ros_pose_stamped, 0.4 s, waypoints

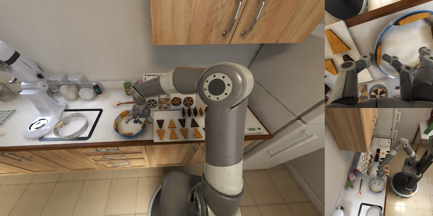R 427 384 69, 1 5 -100, 9 100 5, 19, tips 0 -22 176, 30 111 168, 0 20 178, -30 116 164. Base. Head 11 47. Camera 19 172 694, 67 13 -73, 18 -98 0
pose: {position: {x: 0.4273, y: 0.3837, z: 0.0691}, orientation: {x: 0.043, y: 0.999, z: 0.024, w: 0.002}}
gripper: {position: 0.0193}
thumb: {thumb_x: 0.0000, thumb_y: -0.0224, thumb_z: 0.1756}
index: {index_x: 0.0303, index_y: 0.1106, index_z: 0.1677}
middle: {middle_x: 0.0000, middle_y: 0.0202, middle_z: 0.1781}
ring: {ring_x: -0.0303, ring_y: 0.1157, ring_z: 0.1645}
base: {forward: 0.0000, left: 0.0000, turn_left: 0.000}
head: {pan: 0.186, tilt: 0.822}

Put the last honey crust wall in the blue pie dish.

pose: {position: {x: 0.4501, y: 0.3377, z: 0.1047}, orientation: {x: 0.200, y: 0.980, z: 0.022, w: 0.003}}
gripper: {position: 0.0202}
thumb: {thumb_x: 0.0000, thumb_y: -0.0230, thumb_z: 0.1756}
index: {index_x: 0.0303, index_y: 0.1236, index_z: 0.1577}
middle: {middle_x: 0.0000, middle_y: 0.0202, middle_z: 0.1780}
ring: {ring_x: -0.0303, ring_y: 0.1237, ring_z: 0.1575}
base: {forward: 0.0000, left: 0.0000, turn_left: 0.001}
head: {pan: 0.170, tilt: 0.815}
